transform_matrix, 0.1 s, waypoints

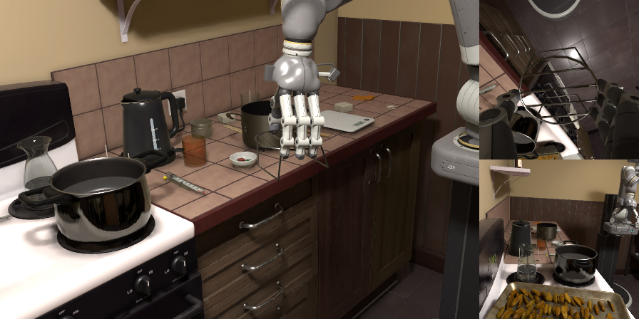R 563 -230 1176, 12 -7 -99, 50 86 0, 142, tips 0 -84 176, 30 74 178, 0 81 179, -30 73 179. Base. Camera 1431 497 1575, -65 -66 -37, -70 72 -5
matrix: -0.855 0.504 0.120 0.563 0.499 0.864 -0.068 -0.230 -0.138 0.002 -0.990 1.176; gripper: 0.142; thumb: 0.000 -0.084 0.176; index: 0.030 0.074 0.178; middle: 0.000 0.081 0.179; ring: -0.030 0.073 0.179
base: 0.000 0.000 0.000

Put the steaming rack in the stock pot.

matrix: -0.858 0.499 0.121 0.563 0.494 0.867 -0.066 -0.231 -0.138 0.003 -0.990 1.176; gripper: 0.128; thumb: 0.000 -0.068 0.180; index: 0.030 0.064 0.180; middle: 0.000 0.076 0.180; ring: -0.030 0.063 0.179
base: 0.116 -0.013 -0.237
